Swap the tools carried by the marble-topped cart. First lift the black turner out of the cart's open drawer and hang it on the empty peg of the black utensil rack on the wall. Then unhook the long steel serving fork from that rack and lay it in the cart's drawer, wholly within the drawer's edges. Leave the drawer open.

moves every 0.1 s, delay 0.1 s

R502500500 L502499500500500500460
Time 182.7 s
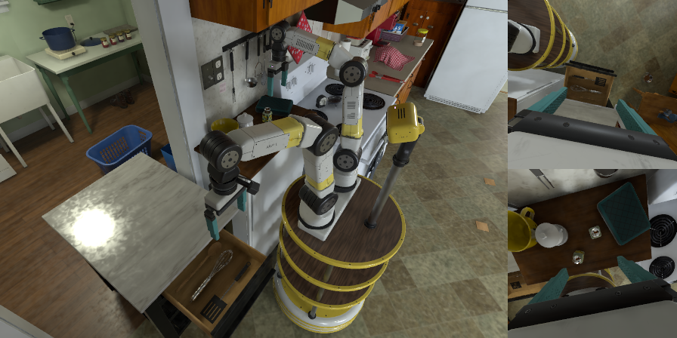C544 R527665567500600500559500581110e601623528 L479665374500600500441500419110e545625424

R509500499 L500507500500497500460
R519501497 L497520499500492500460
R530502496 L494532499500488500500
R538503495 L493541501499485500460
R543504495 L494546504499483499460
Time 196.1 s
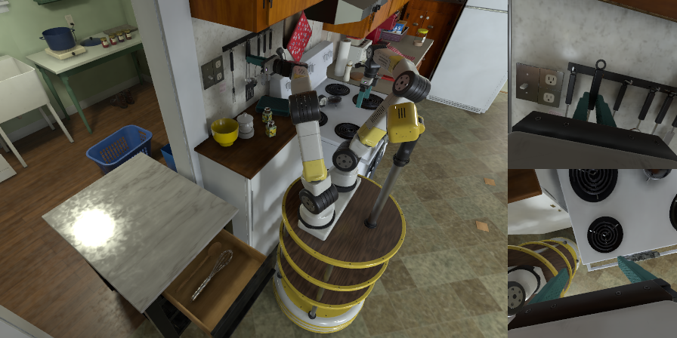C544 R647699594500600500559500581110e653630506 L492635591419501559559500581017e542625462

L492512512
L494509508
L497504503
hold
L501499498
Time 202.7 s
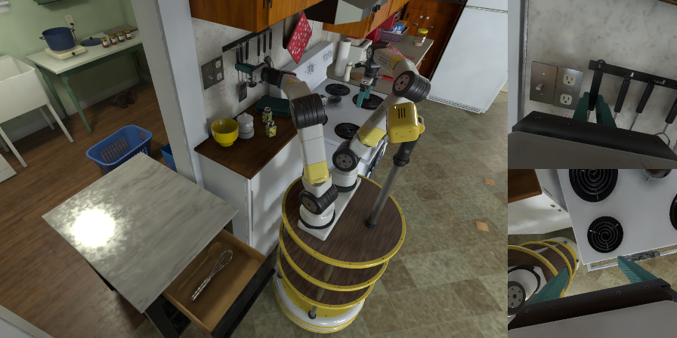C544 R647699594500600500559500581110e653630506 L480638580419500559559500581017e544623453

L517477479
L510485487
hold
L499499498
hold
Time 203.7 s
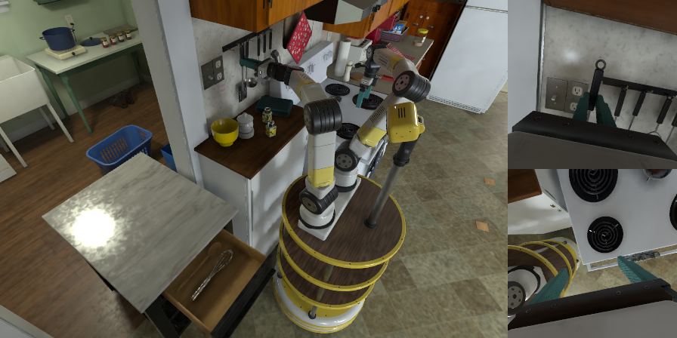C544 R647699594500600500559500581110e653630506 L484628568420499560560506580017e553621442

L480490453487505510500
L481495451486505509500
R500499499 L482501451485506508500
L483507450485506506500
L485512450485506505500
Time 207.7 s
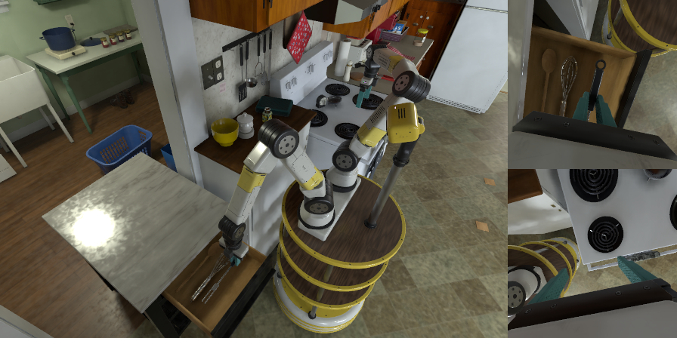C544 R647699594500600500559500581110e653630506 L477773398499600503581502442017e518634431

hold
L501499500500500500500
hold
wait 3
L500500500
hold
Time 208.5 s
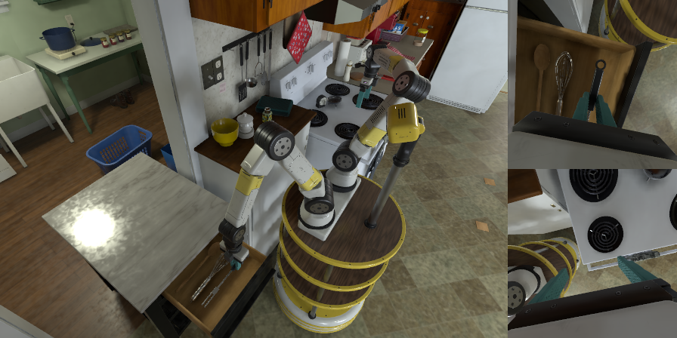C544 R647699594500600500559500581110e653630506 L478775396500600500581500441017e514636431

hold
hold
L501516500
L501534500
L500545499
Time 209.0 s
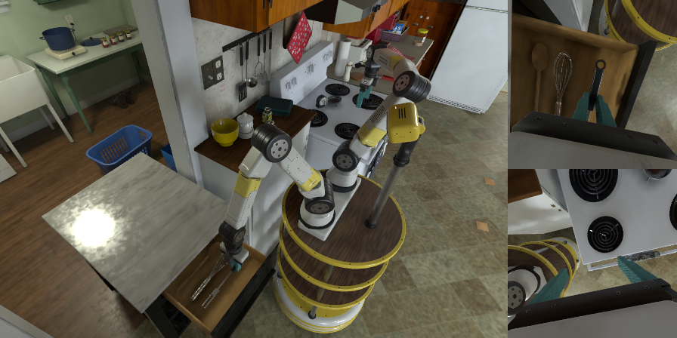C544 R647699594500600500559500581110e653630506 L478781397500600500581500441017e512637430

L500547499
L501543500
L501535500
L501525499499500500500
L500517499
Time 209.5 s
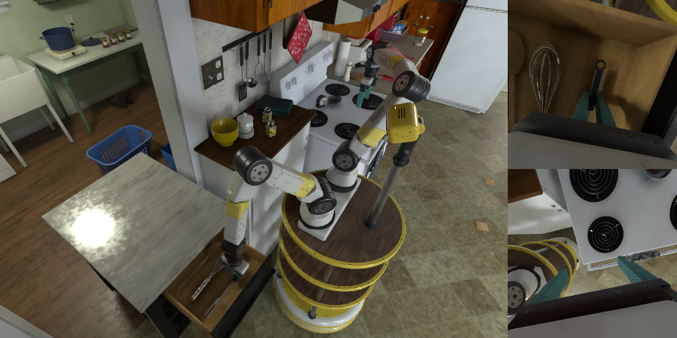C544 R647699593500600500559500581110e653630506 L478804396500600500581500441017e497652420

L500508501
L501501500
hold
hold
L501500500500500500533
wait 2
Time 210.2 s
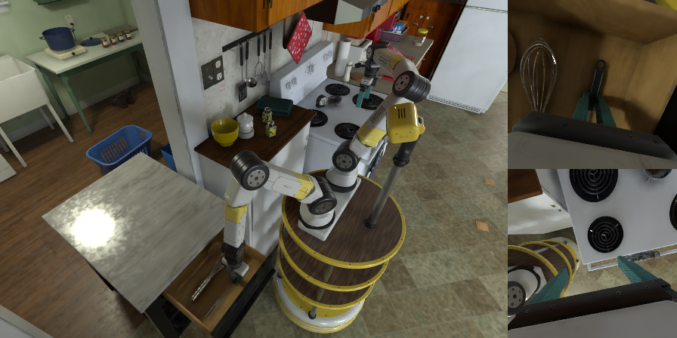C544 R647699594500600500559500581110e653630506 L477807396500600499581499441017e495655418

hold
hold
hold
L501498500
L501487500
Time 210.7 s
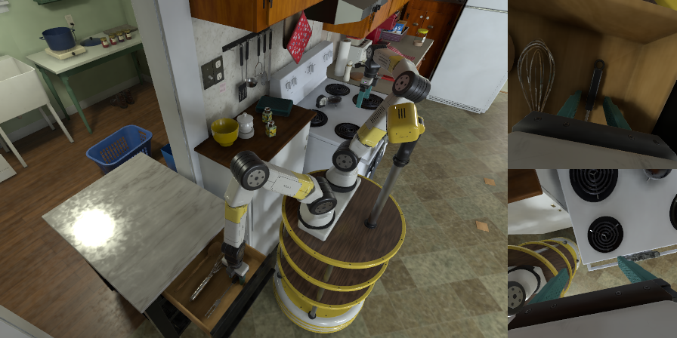C544 R647699594500600500559500581110e653630506 L477807397501600500581499441050e494655418

L501474499
L500462499
L500455500
L501451500
L501449500
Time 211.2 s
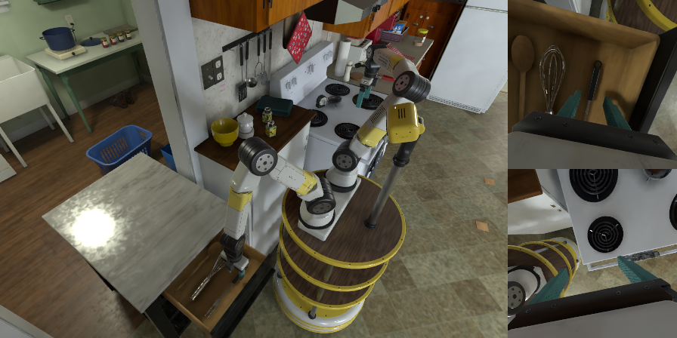C544 R647699594500600500559500581110e653630506 L477792397500600499581500441050e503645426

L501448500
L500449499
L500452499
L501457499
L501465499
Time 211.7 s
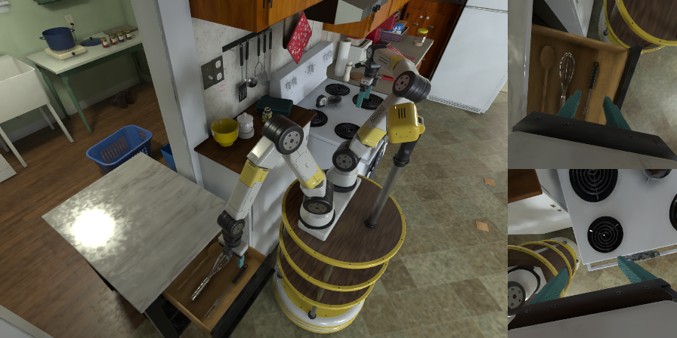C544 R647699594500600500559500581110e653630506 L477764397500600500581500441050e523630433

L500474499
L500486499
L500495499
L501499499
hold
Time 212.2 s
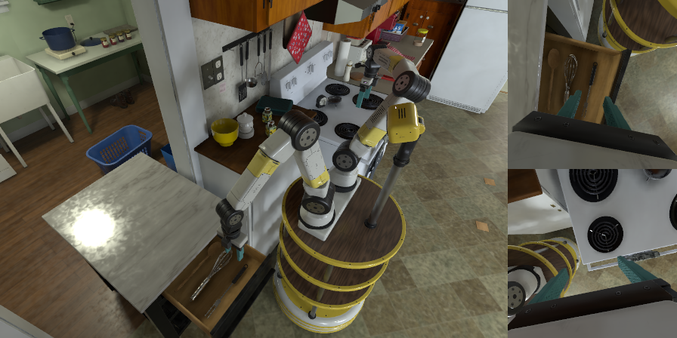C544 R647699594500600500559500581110e653630506 L477752397500600499581499441050e533627432

hold
hold
hold
hold
hold
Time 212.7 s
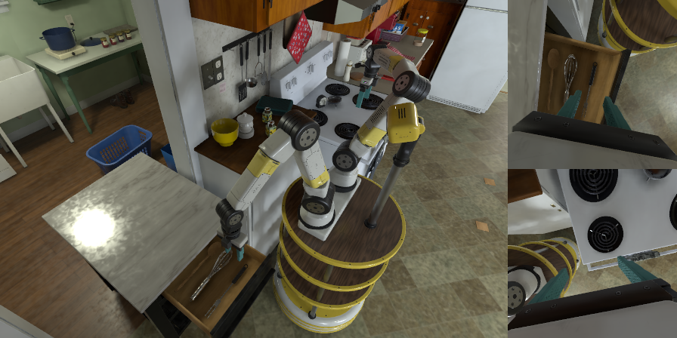C544 R647699594500600500559500581110e653630506 L477752397501600499581499441050e533627432

hold
hold
hold
hold
hold
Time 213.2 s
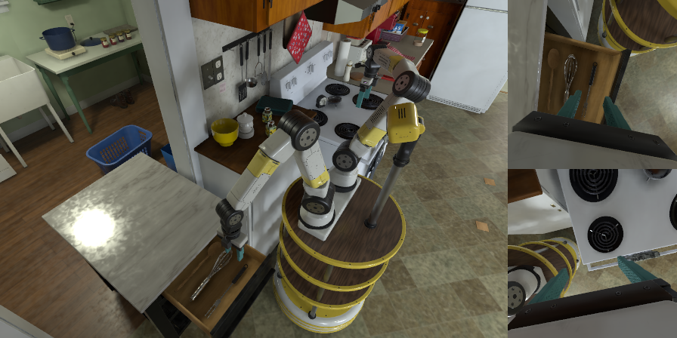C544 R647699594500600500559500581110e653630506 L477752397501600499581499441050e533627432

done
